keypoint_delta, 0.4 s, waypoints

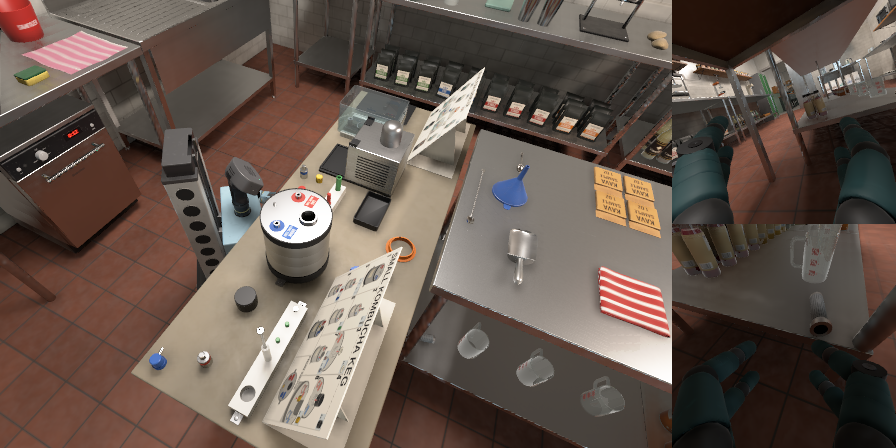R 308 1348 627, 83 55 -5, -7 1 -100, 57, tips 19 -36 131, 19 36 131, -19 36 131, -19 -36 131. L 97 1303 1198, 95 -25 -20, -11 35 -93, 112, tips 19 66 131, 19 -66 131, -19 -66 131, -19 66 131. Base. Camera 1682, 5 78 63, 100 -7 0

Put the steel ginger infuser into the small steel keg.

R586515441501507483485505476t500500500i500500500m500500500r500500500 L500500500t500500500i500500500m500500500r500500500 B500500500
